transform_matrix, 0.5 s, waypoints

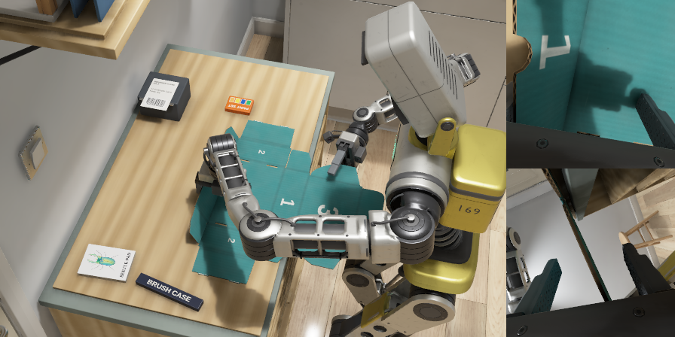R 241 -123 11, 21 96 -18, -19 -14 -97, 70. L 503 33 25, 1 0 -100, -100 -2 -1, 110. Base. Camera 146 1031 1452, 17 -61 -78, -96 -27 0
right matrix: 0.959 -0.188 0.214 0.241 -0.242 -0.145 0.959 -0.123 -0.149 -0.972 -0.184 0.011; gripper: 0.070
left matrix: 0.018 -1.000 0.014 0.503 -1.000 -0.018 -0.002 0.033 0.003 -0.014 -1.000 0.025; gripper: 0.110
base: 0.000 0.000 0.000

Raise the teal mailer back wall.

right matrix: 0.606 -0.792 0.074 0.301 -0.259 -0.109 0.960 -0.122 -0.752 -0.601 -0.271 0.084; gripper: 0.037
left matrix: 0.019 -0.999 0.032 0.503 -1.000 -0.019 -0.003 0.033 0.004 -0.032 -0.999 0.018
